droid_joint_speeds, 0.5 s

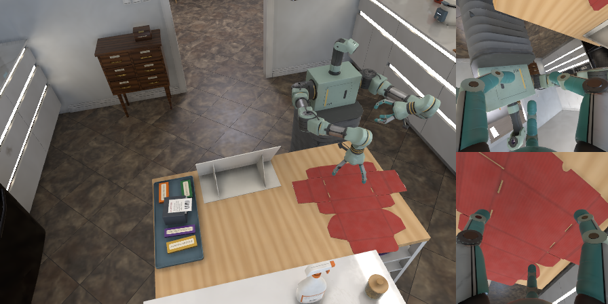R joints 103 20 -89 59 -126 125 92, 619 -163 111, 0 0 -100, 12 99 0, 142, tips 0 -82 147, 71 41 147, -71 41 147. L joints 84 28 -45 86 -93 136 -2, 397 78 240, -58 -59 -56, 77 -62 -14, 63, tips 0 40 142, 34 -20 142, -34 -20 142. Torso joints 246. Base. Camera 1518 -889 1370, -69 9 -72, 21 97 -8

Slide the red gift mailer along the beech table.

[0.00, 0.00, 0.00, 0.00, 0.00, 0.00, 0.00, 0.00, 0.000, 0.000, 0.000, 0.000, 0.000, 0.000, 0.000, 0.000, 0.000, 0.40, 0.00, -0.65, -0.09, -0.41, -0.07, 0.98, 0.55, 0.000, 0.000, 0.000, 0.000, 0.000, 0.000, 0.000, 0.000, 0.000, -0.002, 0.000, 0.000, 0.000]
